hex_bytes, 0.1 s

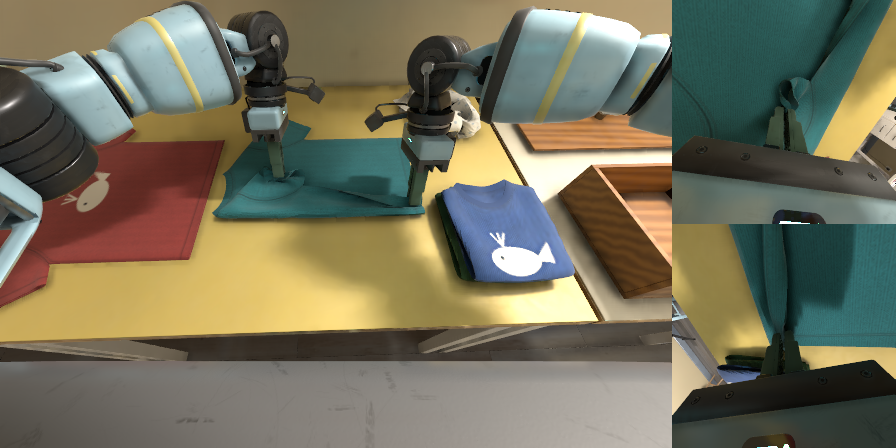R 146 375 294, 1 93 -38, -2 38 93, 5. L -114 372 360, 2 93 -37, 3 -37 -93, 4. Base. Head 0 58. Camera 398, 0 85 53, 100 0 0

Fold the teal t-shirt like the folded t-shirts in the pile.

8027F3804800800800F2080080D803800800800F31800800800800800
